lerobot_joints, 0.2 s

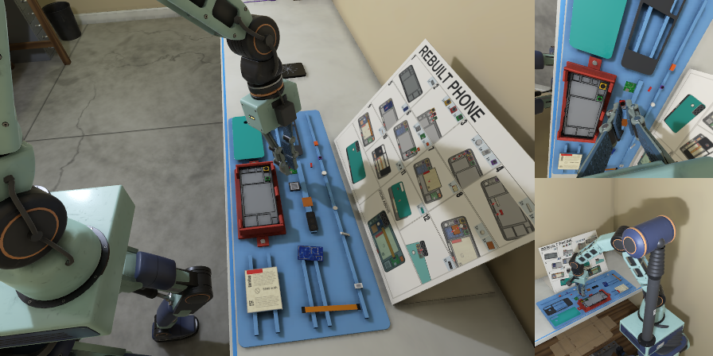R joints -57 23 -28 114 -4 40 91, 448 193 59, 20 -15 -97, 83 55 9, 10. Torso joints 306. Camera 369 -263 578, 4 63 -78, 99 -11 -3
{"j1.pos": -56.8, "j2.pos": 22.7, "j3.pos": -28.3, "j4.pos": 114.2, "j5.pos": -4.1, "j6.pos": 40.0, "j7.pos": 90.7, "grip.pos": 7, "t1.pos": 305.7}

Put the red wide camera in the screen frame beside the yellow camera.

{"j1.pos": -62.8, "j2.pos": 23.3, "j3.pos": -32.8, "j4.pos": 114.9, "j5.pos": -3.1, "j6.pos": 42.9, "j7.pos": 108.1, "grip.pos": 6, "t1.pos": 305.7}
